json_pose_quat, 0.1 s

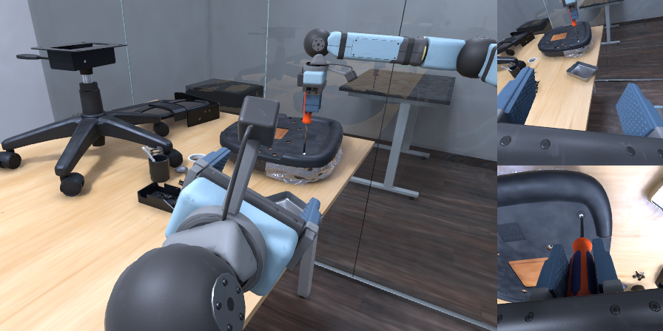R 668 -493 231, -3 0 -100, -21 98 0, 29. L 480 181 320, 21 -97 -7, -91 -17 -38, 94. Camera 338 455 492, 45 -79 -42, -86 -50 2
{"right": {"position": [0.668, -0.493, 0.231], "rotation": [0.014, 0.104, -0.995, 0.001], "gripper": 0.029}, "left": {"position": [0.480, 0.181, 0.320], "rotation": [0.317, 0.470, -0.560, 0.604], "gripper": 0.094}}

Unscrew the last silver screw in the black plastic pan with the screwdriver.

{"right": {"position": [0.671, -0.498, 0.226], "rotation": [0.009, 0.312, -0.950, 0.003], "gripper": 0.020}, "left": {"position": [0.481, 0.180, 0.319]}}
